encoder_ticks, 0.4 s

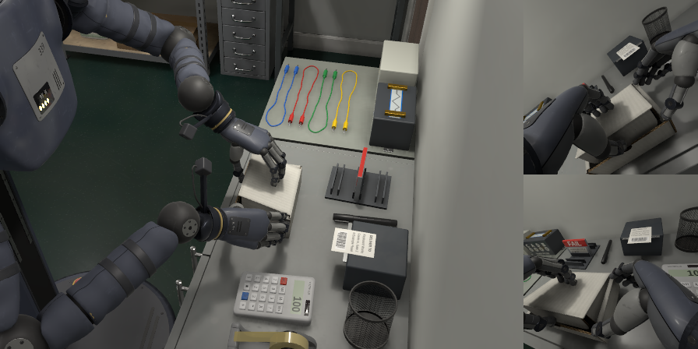R joints 24 36 -50 113 22 -43 88, 507 -22 69, 9 77 -63, 99 -14 -3, 84, tips 15 -3 124, 21 96 125, 4 96 125, -12 97 122, -28 97 106. L joints 41 37 -65 122 14 -76 64, 495 68 84, 17 -10 -98, -97 18 -19, 59, tips 15 -11 125, 21 -83 125, 4 -85 126, -13 -84 122, -27 -86 110. Torso joints 699. Camera 592 -794 883, -8 74 -67, 99 10 0
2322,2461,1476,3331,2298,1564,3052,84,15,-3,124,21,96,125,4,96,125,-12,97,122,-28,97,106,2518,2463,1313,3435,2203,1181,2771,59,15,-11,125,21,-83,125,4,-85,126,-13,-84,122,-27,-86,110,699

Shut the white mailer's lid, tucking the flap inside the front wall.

2325,2460,1468,3317,2305,1568,3043,69,4,2,124,18,92,126,5,96,125,-12,97,122,-27,97,106,2543,2454,1291,3451,2233,1102,2765,61,15,-9,124,21,-85,125,4,-84,126,-12,-86,122,-27,-88,109,699
